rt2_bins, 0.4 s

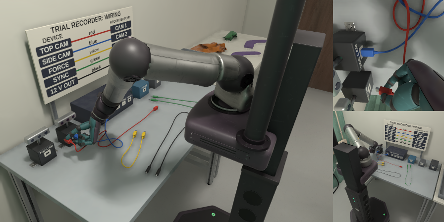R 557 273 891, 59 77 -25, -21 -15 -97, 1, tips 15 36 124, 16 58 125, 7 45 63, -10 43 56, -22 42 51. Base. Camera -123 731 1502, 42 -73 -54, -85 -52 3

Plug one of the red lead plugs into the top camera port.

0 142 156 102 141 129 139 255 128 128 128 128 128 128 128 128 128 128 128 128 128 128 128 128 128 128
